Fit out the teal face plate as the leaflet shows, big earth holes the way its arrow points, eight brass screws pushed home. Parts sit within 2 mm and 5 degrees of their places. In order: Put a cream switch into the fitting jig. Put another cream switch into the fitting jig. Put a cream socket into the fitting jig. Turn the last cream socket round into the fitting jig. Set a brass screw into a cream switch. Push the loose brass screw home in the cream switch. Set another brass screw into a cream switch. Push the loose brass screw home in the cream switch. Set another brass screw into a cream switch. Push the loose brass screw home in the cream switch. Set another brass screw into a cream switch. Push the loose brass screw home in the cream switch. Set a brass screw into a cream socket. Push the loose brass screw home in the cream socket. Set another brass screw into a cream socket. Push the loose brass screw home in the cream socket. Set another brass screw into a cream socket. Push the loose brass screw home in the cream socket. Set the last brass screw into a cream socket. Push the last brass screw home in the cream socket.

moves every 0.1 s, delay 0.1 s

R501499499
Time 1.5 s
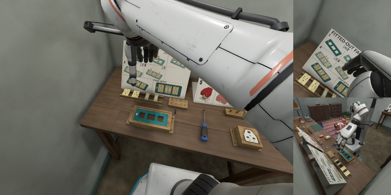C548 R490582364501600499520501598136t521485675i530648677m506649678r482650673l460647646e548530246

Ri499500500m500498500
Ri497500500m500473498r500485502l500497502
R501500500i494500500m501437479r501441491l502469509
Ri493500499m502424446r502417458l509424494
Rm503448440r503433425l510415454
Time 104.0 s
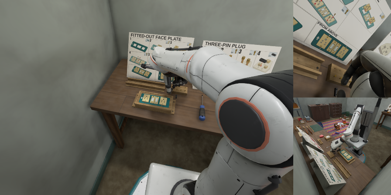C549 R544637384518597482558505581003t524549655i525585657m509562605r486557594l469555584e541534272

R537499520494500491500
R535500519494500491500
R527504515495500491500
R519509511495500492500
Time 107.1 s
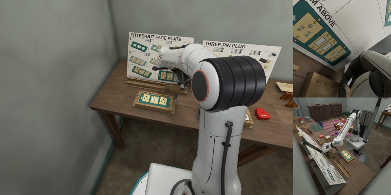C549 R560647397537586466560506580000t524557655i526576658m509561605r486557594l469555584e533544296

Rt500502499m500500496r499501497l501501497
Ri500497499m500500496r500501497
Rm500500497r500500497l500500498
Rt501502499l500500498
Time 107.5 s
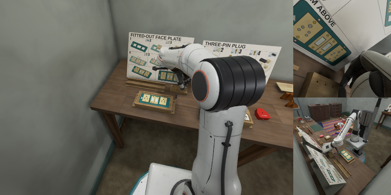C549 R560647397537586466560506580000t524556655i526576657m509562602r486558591l470556582e533544296

R501498499
R501496499
R501492499
R500488499
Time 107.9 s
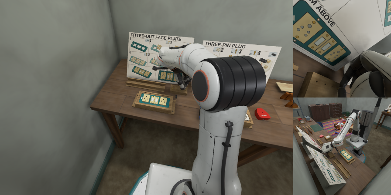C549 R560646397537586466560506580000t524556655i526575657m509562600r486557589l469556580e533544295

R499481498
R496477496
R484483487501500501500
R470492477
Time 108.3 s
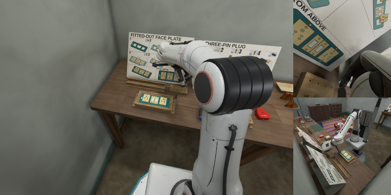C549 R558638396537587466560506580000t524556655i526575657m509562600r486557589l469556580e533542290

R463498471500500501500
R459499470500500501500
R459500470500500502500
R459500469
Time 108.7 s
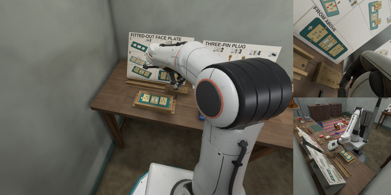C549 R542637384536588468559505581000t524556655i526575657m509562600r486557589l469556580e530538281

R459500469
R459500469500501502500
R462500471
R466500473499500502500
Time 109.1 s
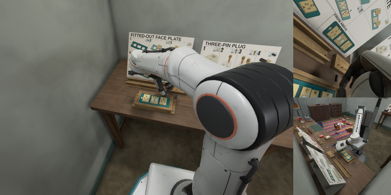C549 R526637372535588469559505581000t524556655i526575657m509562600r486557589l469556580e528537276

R471500478499500502500
R479500484
R487503489
R494504495
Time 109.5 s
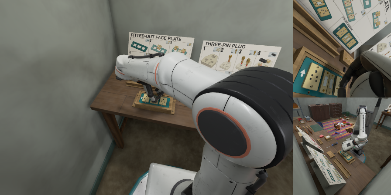C549 R519636363534589470559505581000t524556655i526575657m509562600r486557589l469556580e533534272

R499503498
hold
R501500499
hold
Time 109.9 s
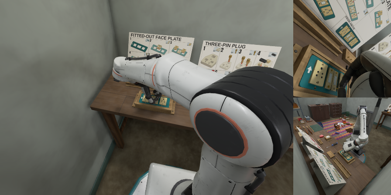C549 R517637361533589469559506580000t524556655i526575657m509562600r486557589l469556580e532534272

hold
R501501499
R500503499
R499504499
R500503499
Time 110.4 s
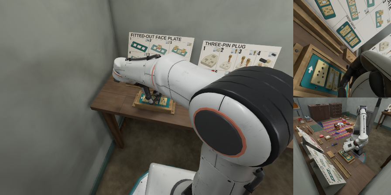C549 R517639361533589469559506580000t524556655i526575657m509562600r486557589l469556580e532535273

R502502499
R502501499
R502501500
R501502500
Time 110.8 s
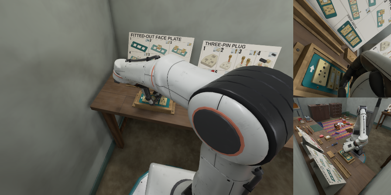C549 R517640361533589469559506580000t524556655i526575657m509562600r486557589l469556580e532535273

R501502499
hold
hold
R499500500501500501500t500503498m500500499r500501499
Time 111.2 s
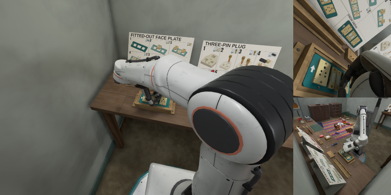C549 R518640361533589469559506580000t524556655i526575657m509562600r486557589l469556580e532535273

R498501501501500502500m500500498l501500499
R498501500503500504500m500500498r500501498
R499501500506500506500m500500498l501500499
R502501499508500509500
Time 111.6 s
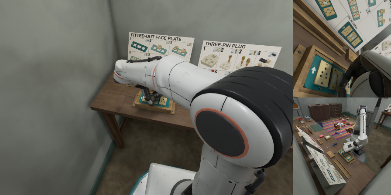C549 R516641362528592473559505581000t524556655i526575657m509562598r486558587l470556579e533534270

R503500498510499512500
R504500497512499514500
R503501497511500513500
R501501498507500508500
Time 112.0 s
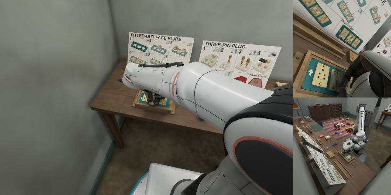C549 R516642362513598486557504582000t523556655i526575657m509562598r486558587l470556579e540532262

R499502499
R500503500
R502503501500500500500
R504504500
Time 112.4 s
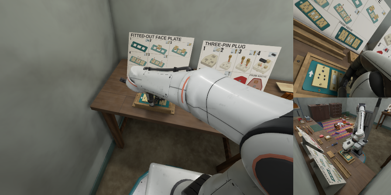C549 R516642362508599491557503582000t523556654i526575657m509562598r486558587l470556579e542531257

R504504498
R502504498
R500505498
hold
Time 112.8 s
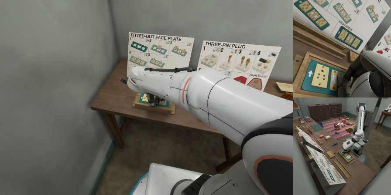C549 R516643362508599491557503582000t523556654i527575656m509562598r486558587l470556579e543531257

R500505499
hold
R501505499i500499500m500500499l500500499
R501503499t500501500m500500499
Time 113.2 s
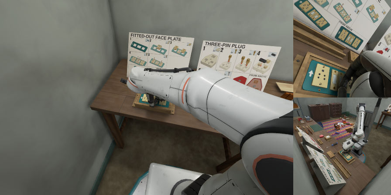C549 R516643362508599491557503582000t524556654i527575656m509562598r486558587l470556579e542531257

R501501499t500499500i500501500m500500501l500500501
R501500499t500498500m500500501l500500501
R501499499t500497500i500502500
R501496499t500497500i499503500
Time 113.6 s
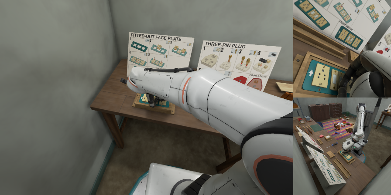C549 R516643362508599491557503582000t523555654i527575656m510562598r486558587l469556579e542531257

R500493498500500500500t500494500i498509500m500500501r500500501l501500501
R499494495503500502500t500496501i498510501m499500503r500500503l501500502
R499497492505500504500t501497501i499506501m499499505l501499503
R499498491506500506500i500501501r500500503l501499503
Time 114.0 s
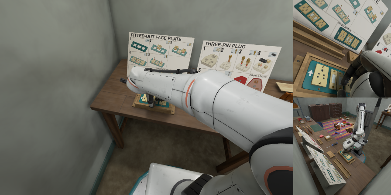C549 R515641361506600494557502582003t523549654i525585656m509562600r486558589l470556581e544531255

R500499493506500506500i500499500m500500503r500500503l500500503
R500501496m500501503l500500502
R501503498r500499502
R501504499
